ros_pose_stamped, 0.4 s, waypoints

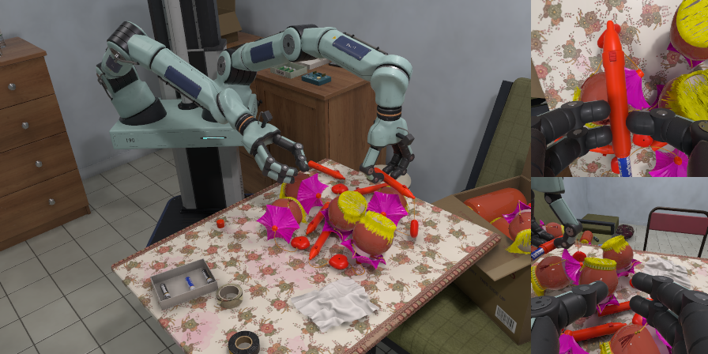R 642 456 904, 56 71 -43, 78 -62 0, 26, tips 0 -25 177, 15 24 178, -15 23 178. L 622 689 859, 2 -2 -100, 61 -79 3, 14, tips 0 18 158, 15 -19 160, -15 -18 160. Camera 1801 545 1562, -86 -13 -50, -10 99 -8
right_pose: {position: {x: 0.6420, y: 0.4562, z: 0.9042}, orientation: {x: -0.763, y: -0.367, z: -0.479, w: 0.232}}
right_gripper: {position: 0.0259}
right_thumb: {thumb_x: 0.0000, thumb_y: -0.0248, thumb_z: 0.1768}
right_index: {index_x: 0.0152, index_y: 0.0236, index_z: 0.1780}
right_middle: {middle_x: -0.0152, middle_y: 0.0235, middle_z: 0.1781}
left_pose: {position: {x: 0.6217, y: 0.6887, z: 0.8594}, orientation: {x: 0.946, y: 0.325, z: 0.005, w: 0.013}}
left_gripper: {position: 0.0140}
left_thumb: {thumb_x: 0.0000, thumb_y: 0.0182, thumb_z: 0.1577}
left_index: {index_x: 0.0152, index_y: -0.0185, index_z: 0.1595}
left_middle: {middle_x: -0.0152, middle_y: -0.0180, middle_z: 0.1598}

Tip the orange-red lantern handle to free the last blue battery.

right_pose: {position: {x: 0.5916, y: 0.5129, z: 0.9182}, orientation: {x: -0.735, y: -0.391, z: -0.488, w: 0.260}}
right_gripper: {position: 0.0261}
right_thumb: {thumb_x: 0.0000, thumb_y: -0.0244, thumb_z: 0.1764}
right_index: {index_x: 0.0152, index_y: 0.0235, index_z: 0.1780}
right_middle: {middle_x: -0.0152, middle_y: 0.0235, middle_z: 0.1782}
left_pose: {position: {x: 0.6397, y: 0.6556, z: 0.8586}, orientation: {x: 0.895, y: 0.438, z: 0.000, w: 0.080}}
left_gripper: {position: 0.0003}
left_thumb: {thumb_x: 0.0000, thumb_y: 0.0083, thumb_z: 0.1523}
left_index: {index_x: 0.0152, index_y: -0.0086, index_z: 0.1545}
left_middle: {middle_x: -0.0152, middle_y: -0.0081, middle_z: 0.1548}
